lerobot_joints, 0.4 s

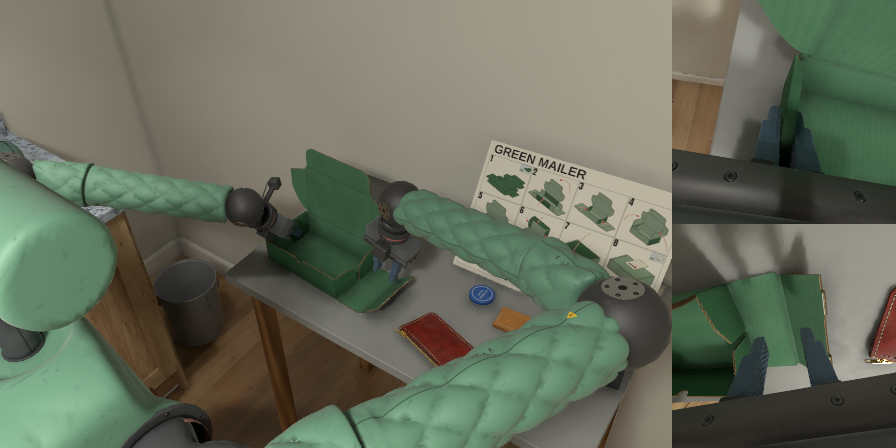R joints 90 28 -102 101 90 -66 76, 754 37 76, 1 20 -98, -6 -98 -20, 34. L joints 73 64 -93 117 37 -56 66, 783 336 32, 64 -4 -76, -7 -100 0, 9. Torso joints 689. Base. Camera -43 -540 1007, 58 52 -63, 62 -78 -7
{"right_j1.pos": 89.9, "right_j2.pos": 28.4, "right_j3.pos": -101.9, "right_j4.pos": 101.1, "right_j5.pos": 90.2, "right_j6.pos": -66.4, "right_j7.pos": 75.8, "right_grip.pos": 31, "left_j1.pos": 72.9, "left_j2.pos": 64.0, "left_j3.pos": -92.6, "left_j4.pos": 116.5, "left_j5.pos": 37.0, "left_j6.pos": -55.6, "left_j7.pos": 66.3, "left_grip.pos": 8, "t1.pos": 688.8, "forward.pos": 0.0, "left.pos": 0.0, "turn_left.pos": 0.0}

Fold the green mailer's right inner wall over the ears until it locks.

{"right_j1.pos": 76.7, "right_j2.pos": 44.1, "right_j3.pos": -93.1, "right_j4.pos": 105.3, "right_j5.pos": 102.5, "right_j6.pos": -41.6, "right_j7.pos": 52.8, "right_grip.pos": 31, "left_j1.pos": 72.7, "left_j2.pos": 64.0, "left_j3.pos": -92.7, "left_j4.pos": 116.3, "left_j5.pos": 37.0, "left_j6.pos": -55.0, "left_j7.pos": 66.3, "left_grip.pos": 0, "t1.pos": 690.0, "forward.pos": 0.2, "left.pos": 0.2, "turn_left.pos": 0.2}
